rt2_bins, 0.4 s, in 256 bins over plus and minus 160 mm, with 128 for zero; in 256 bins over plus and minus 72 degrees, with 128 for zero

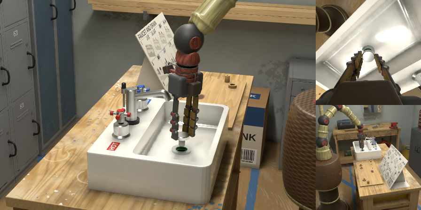R 329 483 967, 5 -1 -100, 20 98 0, 42. Base. Camera -469 1630 1606, 57 -73 -37, -79 -62 2

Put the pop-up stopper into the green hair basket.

0 128 128 120 128 128 128 185 128 128 128
